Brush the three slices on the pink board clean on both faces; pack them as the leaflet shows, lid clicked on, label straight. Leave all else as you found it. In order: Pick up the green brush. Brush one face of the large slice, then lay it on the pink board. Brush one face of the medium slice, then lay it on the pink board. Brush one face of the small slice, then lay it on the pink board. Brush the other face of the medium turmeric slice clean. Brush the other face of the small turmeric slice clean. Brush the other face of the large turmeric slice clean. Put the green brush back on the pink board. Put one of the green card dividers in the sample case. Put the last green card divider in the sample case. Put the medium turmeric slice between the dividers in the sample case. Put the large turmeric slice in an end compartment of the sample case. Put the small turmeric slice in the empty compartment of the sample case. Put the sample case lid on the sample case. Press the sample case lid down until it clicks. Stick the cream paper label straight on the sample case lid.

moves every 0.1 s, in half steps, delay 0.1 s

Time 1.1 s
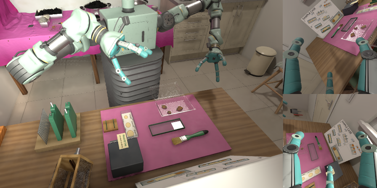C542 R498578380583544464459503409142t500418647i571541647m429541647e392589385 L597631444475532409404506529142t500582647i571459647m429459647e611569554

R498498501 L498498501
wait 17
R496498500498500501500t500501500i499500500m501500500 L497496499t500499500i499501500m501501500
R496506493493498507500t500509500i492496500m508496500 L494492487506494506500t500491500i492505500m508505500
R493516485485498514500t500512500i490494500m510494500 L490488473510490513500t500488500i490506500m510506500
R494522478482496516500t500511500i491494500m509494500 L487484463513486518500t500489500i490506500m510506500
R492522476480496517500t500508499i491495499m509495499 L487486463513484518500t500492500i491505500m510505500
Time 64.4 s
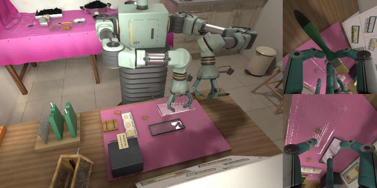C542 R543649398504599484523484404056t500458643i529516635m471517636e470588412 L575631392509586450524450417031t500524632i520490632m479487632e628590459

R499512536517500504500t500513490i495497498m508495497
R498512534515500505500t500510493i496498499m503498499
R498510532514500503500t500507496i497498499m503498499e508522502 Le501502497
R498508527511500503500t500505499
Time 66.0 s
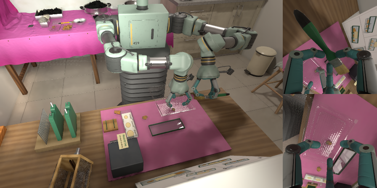C542 R545653406505600500509499400076t500455644i540523645m460523645e472594412 L575631392509586450524450417031t500524632i520490632m479487632e628590459

R519492488501542486500
R519492488502542485500i507504500
R519494488503542486500t500497499
R518494487503542486500
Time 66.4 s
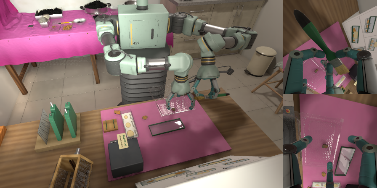C542 R549652404513599499484501401107t500439647i553531647m447531647e471597412 L575631392509586450524450417031t500524632i520490632m479487632e628590459

R518496487503542486500e500532504
R519496488505540485500t500499500
R519498488507540484500
R518498484507542484500 Lt500494497i500503499
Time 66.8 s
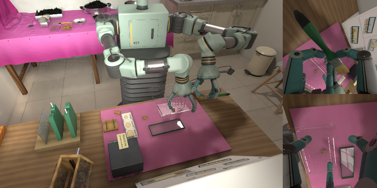C542 R553652402521598497461506408108t500438646i554531646m447531647e471603413 L576631391509586450525450417031t500525632i520490632m479488632e628590459

R517502482510542486500 Li499504498m504506496
R510516482511534491500 Li493503496m508503495
R504532483514524496500
R499536487
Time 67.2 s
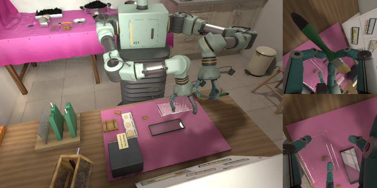C542 R556655401528596492445509417108t500438646i554531646m447531647e470608413 L576631391509587452527451417030t500526632i517490630m478490632e628590458

R496532490 Li497503498
R497518499
R497506511
R499500517 Lm506504496
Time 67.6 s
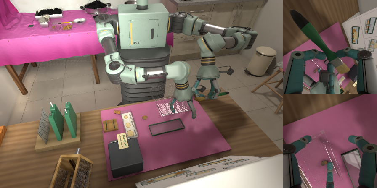C542 R557659401527596494443511419108t500438646i554531646m447531647e471611414 L575631392509587451526450417029t500525632i516490630m480489631e628590458

R499498522
R502498522
R503496524m499500500
R503496524 Lt500495498i501501500m501505499
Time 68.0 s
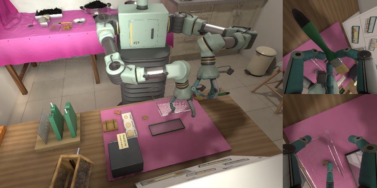C542 R557659404527596497443513419108t500438646i554531646m447531647e472611415 L575631392509586450525450417028t500525632i516490630m481488631e628590459

R503498524
R503498524
R502498522e503512505
R501494516
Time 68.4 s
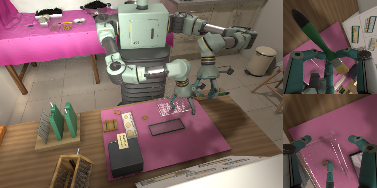C542 R558659408527596497443514419108t500438646i554531646m446531647e472612415 L575631392509586450524450417029t500525632i517489630m480488632e628590459

R499490510
R498478501
R497468499
R497454499 Lt500494497m501506498
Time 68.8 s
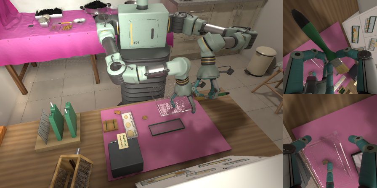C542 R558657409527596497443514419108t500438646i554531646m446531647e473611415 L575631392509586450524450417029t500525632i517489630m480488632e628590459

R498450501
R498460501
hold
R499490503 Li500502499m503506497
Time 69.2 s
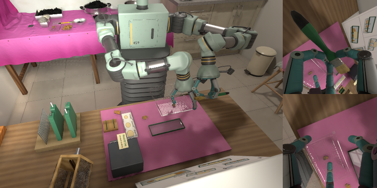C542 R558651409527596497442514419108t500438646i554531646m446531647e473607414 L575631392508586450525450417030t500525632i517489630m479489632e629590459

Lt500493497i499503499m503507497
Lt500492496i498504498m504507496
Rt500505500i496498500m503498500
R497486502t500512500i489494500m510494500 Lt500493497
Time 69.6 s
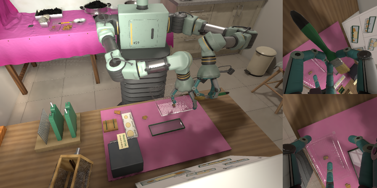C542 R558651409527596497442514420107t500438646i553531646m447531647e473607414 L575631392508586450525450417029t500525632i516489630m480489631e629590459

R493482504499498503500t500512500i489494500m510494500 Li499503499m504507496
R490480506499498506500i489494500m510494500
R485482509498498508500t500504500i490494497m510494498
R481486512499500510500t500503500i490494493m510494494
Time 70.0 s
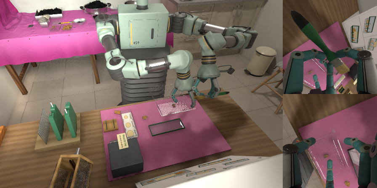C542 R557650409524597498442513420081t500450646i541524646m458524646e473604414 L575630393508587451525451417029t500525632i516489630m480489631e628589459

R478490514500500512500t500504500i490494490m511494491
R476494515498498513500t500510494i489493489m512494488
R473500517498498513500t500512491i490494492m510494491
R471504518497496514500t500512489i490494495m509495494
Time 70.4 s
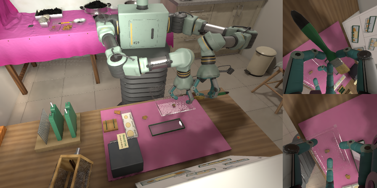C542 R553649411515599500440509420053t500460642i527516634m473516635e474600413 L575631393508586450525450417029t500525632i516489630m480489631e628590459

R471508518497496514500t500512491i492496498m508495498
R472510515499498514500t500509494m505497499
R473512514499498514500t500507497m503498500
R477512512500500512500t500505499i499499500 Lt500495497i502502500m502505498
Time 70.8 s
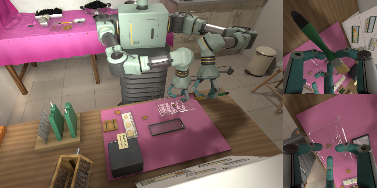C542 R548651413506600500441504420034t500472633i520512632m480512632e474599413 L575631392508586450524450417029t500525632i516489630m480489631e628590459

R480510510499500510500t500498502
R484508508500500507500t500500499i496498499m504498498e506504501 Lt500494497
R487504506500500507500t500503499i500500501m501500500e504506502
R491502505i498499499m502499499
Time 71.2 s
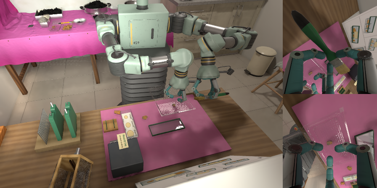C542 R545653414501600500441500419030t500473633i518511632m482511632e475599413 L575631392509586450524450417030t500525632i518489630m479489631e628590459

Rt500505498i497498498m503498498
Rt500502500i502501500m499501500
Rm498501501
hold
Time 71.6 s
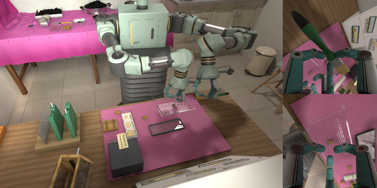C542 R545653414500600500441500419027t500478632i518511632m482511631e475599413 L575631392509586450524450417030t500525632i518489630m479489631e628590459

R498502501500498500500
R498520501500492500500
R497540502502486499500
R497552502502486499500
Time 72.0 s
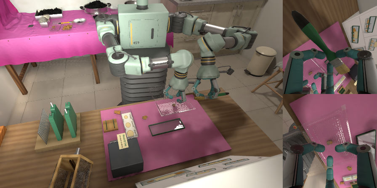C542 R545656414500600500444500417029t500478632i520512632m481511632e475601414 L575631392509586450524450417030t500525632i518489630m479489631e628590459

R496550500502490499500
R497540499500494500500
R498532501
R498526501
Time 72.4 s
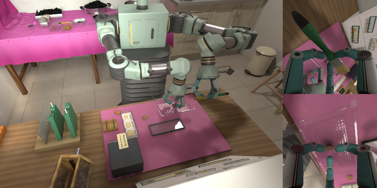C542 R545665414500600501448501414029t500478632i520512632m480511632e475606414 L575631392509586450524450417030t500525632i518489630m479489631e628590459

R499522503
R497514502
hold
hold
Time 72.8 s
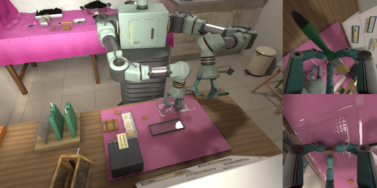C542 R545668414500600501448500414029t500478632i520512632m481511632e475608415 L575631392509586450524450417030t500525632i518489630m479489631e628590459

Rt500504501i497498501m503498501
Rt500505501m504498501
Ri496498501
Rt500504500i496498500m504497500
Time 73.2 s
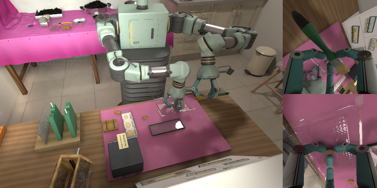C542 R545668414500600501448500414022t500482633i517510632m484510633e475607415 L575631392509586450524450417030t500525632i518489630m479489631e628590459

Rt500504500i496497500m504497500
Ri496497500m504497500
Rt500499500i496498500m500500501
Rt500500499i499499499m502499499
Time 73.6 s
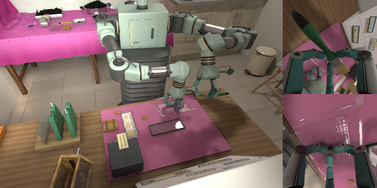C542 R545668414500600501448500414015t500485633i514508633m486508633e475607415 L575631392509586450524450417030t500525632i518489630m479489631e628590459

Rt500502498i496498497m504498497
Rt500503498m505498497 Lm501504499
R498496504
R498478504t500503499
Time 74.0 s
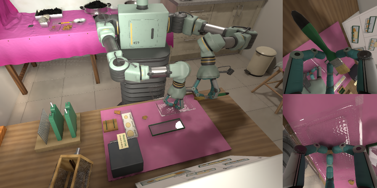C542 R545668414500600501448500414015t500485632i513507632m487507632e475608415 L575631392509586450524450417030t500525632i518489630m479488632e628590459

R496458500499498498500
R484430493496492493500m504497497e475466487
R471418487492482486500
R457418480489474479500
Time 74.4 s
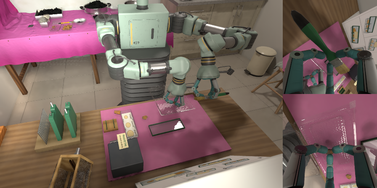C542 R543658413503600499452500412014t500485632i513507632m487507632e471602413 L575631392508586450525450417030t500525632i518489630m479488632e628590459

R449430475485468476500
R444440474484466474500 L497496502
R444446474481464474500
R444448474480466475500
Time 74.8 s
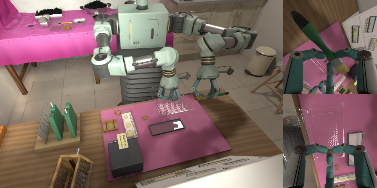C542 R535647408519598492470498405014t500485632i513507632m487507632e454598409 L575631392509586450524450417030t500525632i518489630m479488632e628590459

R445450473478466476500e404504501 L495498503
R445452473476466477500 L474496500500504500500
R444454471476466477500 L449498497500508500500
R443456472475468478500 L418496492500514500500
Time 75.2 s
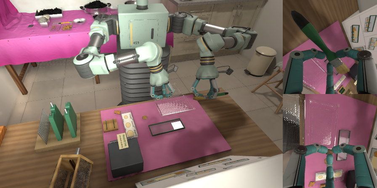C542 R526639403536592484490487401014t500485632i513507632m487507632e436599409 L572631392507586450523450417030t500525632i518489630m479488632e627590457

R443456472473468479500 L398496490500516500500
R444456474471470480500 L386496490500520500500
R445456473471470480500 L382496491500520500500
R445458473470472481500 L382498491500520500500
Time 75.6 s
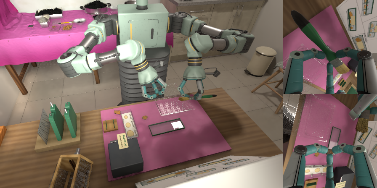C542 R517631397551583478505471404014t500485632i513507632m487507632e419600413 L553631390502586450514450414030t500525632i518489630m479488632e616589446

R445458473467472481500 L382496491500520500500
R445458473467474481500 L384498492500520500500
R447460474467474481500 L389496491498520501500
R455464476469478484500 L404498493498516501500
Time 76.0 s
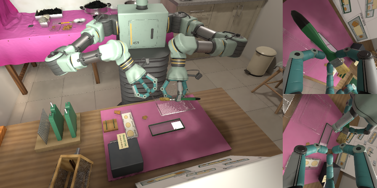C542 R508624392564571472516452414014t500485632i513507632m487507632e404602420 L533631387496586450503450413030t500525632i518489630m479488632e602589435

R465472482474484488500 L426498494498512501500
R479482489484490493500 L457498498
hold
hold
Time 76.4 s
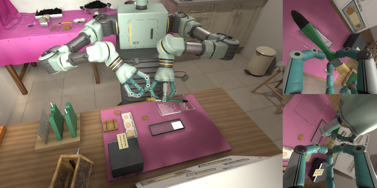C542 R503620389570564469519441421014t500485632i513507632m487507632e397604424 L522631386493586450499450414030t500525632i518489630m479488632e594589431

hold
hold
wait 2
R502498503
R505498504 L504498502
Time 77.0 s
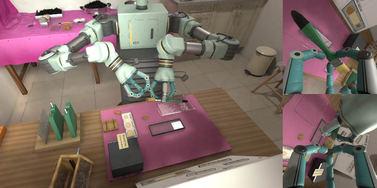C542 R503620389570564470519441421014t500485632i513507632m487507632e397604424 L523631386493586450499450414030t500525632i518489630m479488632e595589431

hold
hold
hold
hold
L487480513m502505498
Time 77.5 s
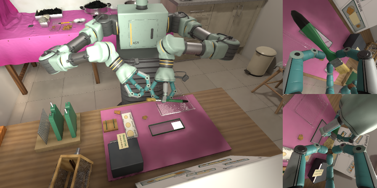C542 R504621389570564470519441421014t500485632i513507632m487507632e398604424 L523631386493586450499450414030t500525632i518489630m479488632e595589431

L475464520
L471460522
L479470515
L496480512
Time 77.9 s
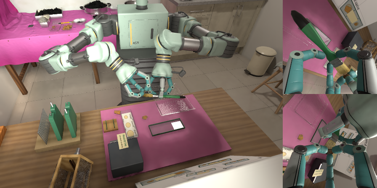C542 R503620389570564470519441421014t500485632i513507632m487507632e398604424 L519626389493586450499449414030t500525632i518489630m479488632e591585429

L510480513
L518480515500502500500t500494497i499503499m503506497
L523482514i500502500m502505498
L520494506
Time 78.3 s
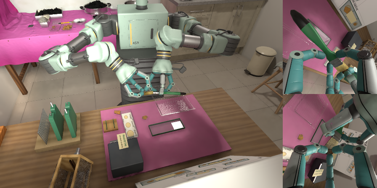C542 R504620389570564470519441421014t500485632i513507632m487507632e398604424 L521623391493586450498450414030t500525632i518489630m479488632e594583430

L514508496
L495520489
L480520487
L474510495
